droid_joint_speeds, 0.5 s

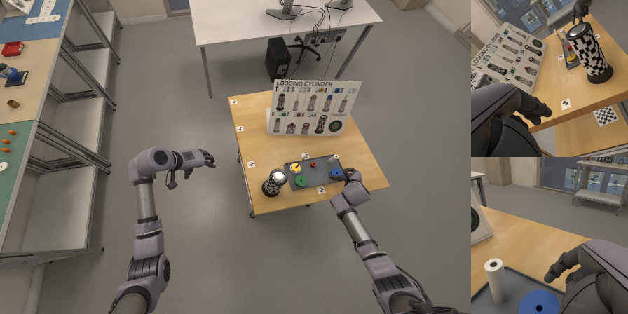R joints -13 29 76 -14 -38 115, 402 -567 952, 48 12 -87, 14 -99 -5, 50, tips 15 2 125, 24 90 126, 5 44 74, -11 40 66, -27 38 59. L joints 19 2 85 -143 91 113, 496 80 1104, 0 0 -100, -31 95 0, 96, tips 15 12 123, 26 -105 124, 5 -106 125, -16 -106 122, -40 -102 103. Torso joints 712. Base. Head -11 66. Camera 219 -12 1802, 40 -8 -91, -20 -98 0

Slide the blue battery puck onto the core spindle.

[0.17, -0.04, -0.34, -0.04, 0.20, -0.02, 0.48, 0.000, 0.000, 0.000, 0.000, 0.000, 0.000, 0.000, 0.000, 0.000, 0.000, 0.000, 0.000, 0.000, 0.000, 0.000, 0.00, 0.00, 0.00, 0.00, 0.00, 0.00, 0.00, 0.000, 0.000, 0.000, 0.000, 0.000, 0.000, 0.000, 0.000, 0.000, 0.000, 0.000, 0.000, 0.000, 0.000, 0.000, 0.000, 0.000, 0.000, 0.000, 0.00, 0.00]
